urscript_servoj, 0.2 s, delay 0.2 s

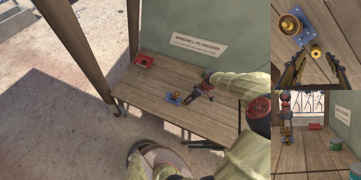R joints -22 14 30 93 0 43 -60, 544 208 971, -1 0 -100, 99 -13 -1, 60. Torso joints 243. Base. Camera 19 243 1715, 30 36 -88, 76 -65 0
servoj([-0.3838, 0.2401, 0.5230, 1.6251, 0.0009, 0.7554, -1.0542])
rq_move(140)
set_torso([0.243])
set_base([0.000, 0.000, 0.0000])

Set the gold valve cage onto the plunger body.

servoj([-0.3815, 0.2599, 0.5418, 1.6247, 0.0064, 0.7106, -1.0517])
set_base([0.000, 0.000, 0.0001])
